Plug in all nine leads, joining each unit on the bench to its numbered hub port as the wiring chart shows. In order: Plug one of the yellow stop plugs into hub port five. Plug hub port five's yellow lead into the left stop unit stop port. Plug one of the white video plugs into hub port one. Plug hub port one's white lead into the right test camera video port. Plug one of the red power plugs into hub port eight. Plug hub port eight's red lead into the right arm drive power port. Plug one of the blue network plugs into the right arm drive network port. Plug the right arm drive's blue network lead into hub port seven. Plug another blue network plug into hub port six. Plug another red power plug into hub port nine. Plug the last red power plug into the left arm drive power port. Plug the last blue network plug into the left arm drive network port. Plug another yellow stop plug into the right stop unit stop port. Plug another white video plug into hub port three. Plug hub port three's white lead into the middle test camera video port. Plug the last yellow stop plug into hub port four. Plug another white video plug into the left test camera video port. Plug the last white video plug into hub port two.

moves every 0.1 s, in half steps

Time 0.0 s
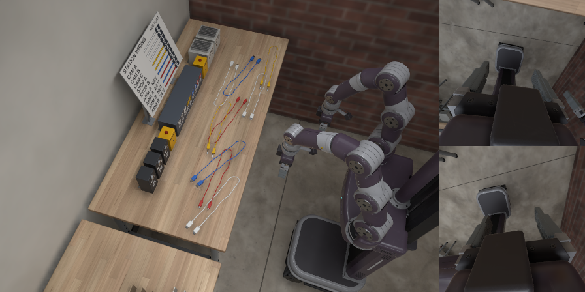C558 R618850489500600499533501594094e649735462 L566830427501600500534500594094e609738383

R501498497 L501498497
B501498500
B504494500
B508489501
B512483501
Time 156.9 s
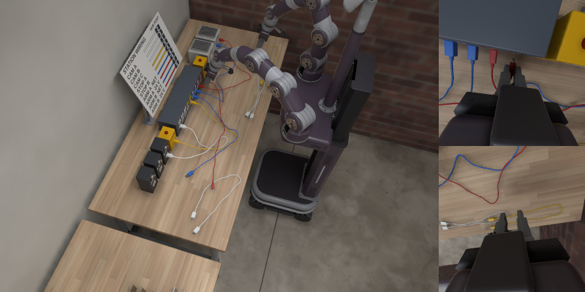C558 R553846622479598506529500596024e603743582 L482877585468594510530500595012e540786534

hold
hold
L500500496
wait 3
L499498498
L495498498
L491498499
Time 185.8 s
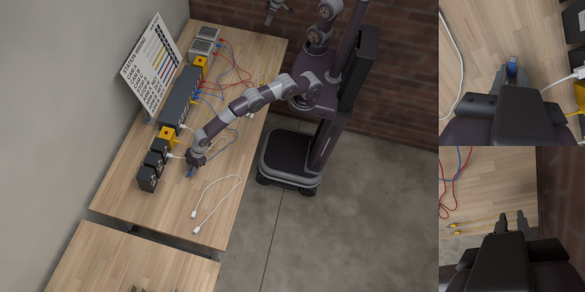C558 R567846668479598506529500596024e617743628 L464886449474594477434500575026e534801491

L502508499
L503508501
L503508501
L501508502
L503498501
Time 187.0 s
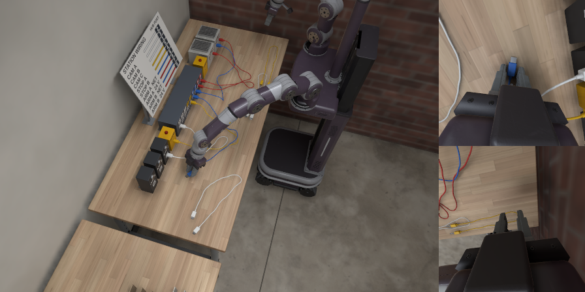C558 R567846668479598506529500596024e617743628 L464888449474594477434500575026e534802491

hold
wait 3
L503496501
hold
hold
L503484501
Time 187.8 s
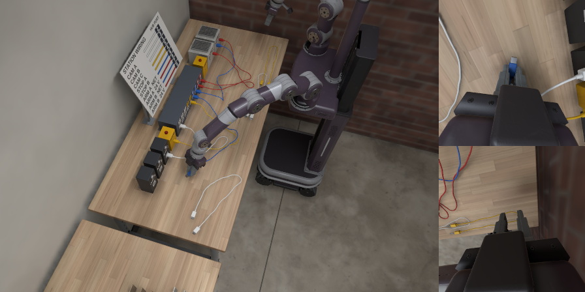C558 R567846668479598506529500596024e617743628 L464888449474594477434500575015e534802491

L503470501500502500500
L504452505500504500500
L505440513500506500500
L508434536500510500500
L515436561500514500500
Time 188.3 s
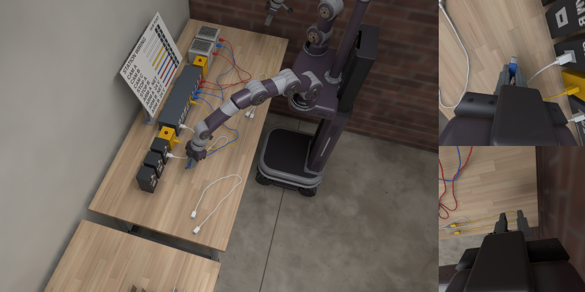C558 R567846668479598507529500596024e617743628 L465873454472594478439500580015e536791493

L519450581502516499500
L520468593501516497500
L522484599501516497500
L523494601502516499500
L523498603502516499500
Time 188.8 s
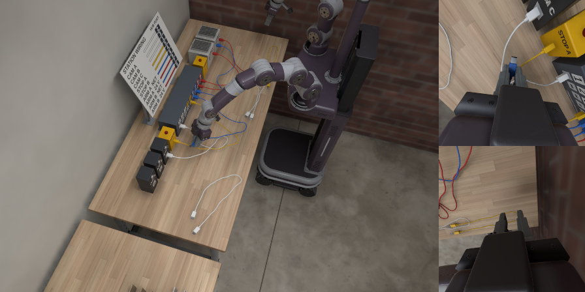C558 R567846668479598507529500596024e617743628 L470867480469594483452501588015e542774506

L523498603502516499500
L523498603502516499500
L523500603501516497500
L523500601502516499500
L523498601502516499500
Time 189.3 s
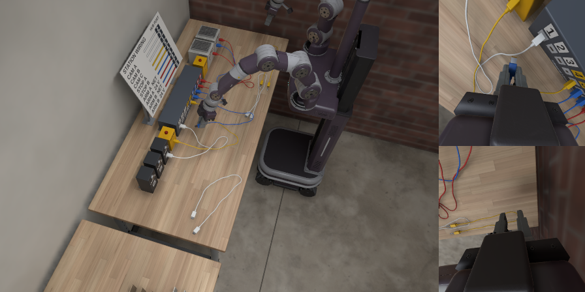C558 R567846668479598506529500596024e617743628 L476867508467594488466500594015e547767519

L523498603502516499500
L523498601502516499500
L523500603502516499500
L523500603502516499500
L523498601502516499500
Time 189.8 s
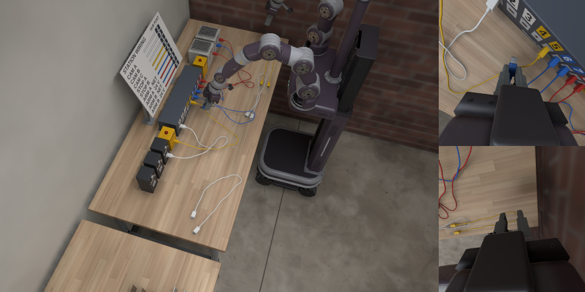C558 R567846668479598506529500596024e617743628 L482867536466594493480501598015e551764532

L523500601502516499500
L523500603502516499500
L525500602502516499500
L524498600502516499500
L523498601502516499500
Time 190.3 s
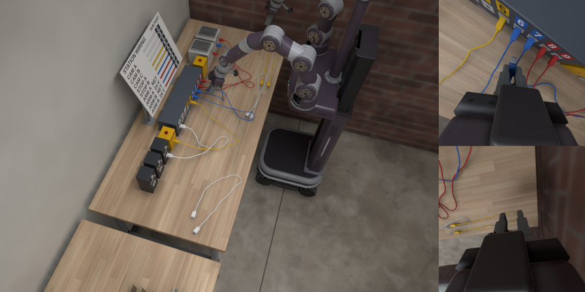C558 R567846668479598506529500596024e617743628 L488867563466594498495501600015e554764544

L523500603502516499500
L524500600502516499500
L523498601503516501500
L524498600502516499500
L525498602502516499500
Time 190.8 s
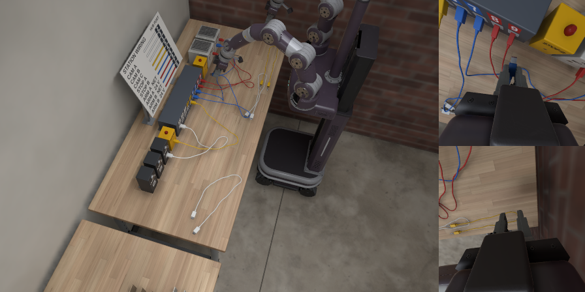C558 R567846668479598506529500596024e617743628 L494866591466594503509501600015e557767557

L523500603500516500500
L523500601501518502500
L521502597503518501500
L519508591502516499500
L515516580502514499500
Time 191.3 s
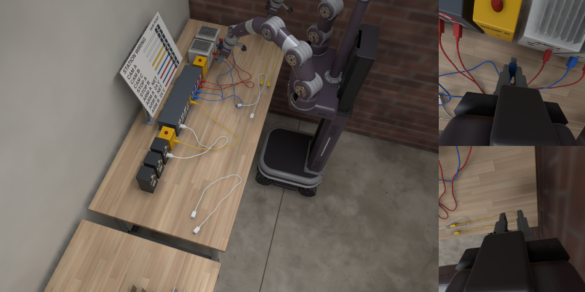C558 R567846668479598506529500596024e617743628 L500868618467594507524501597015e559773570

L503526557503512501500
L494536535503510501500
L488534518
L485526506
L486514503
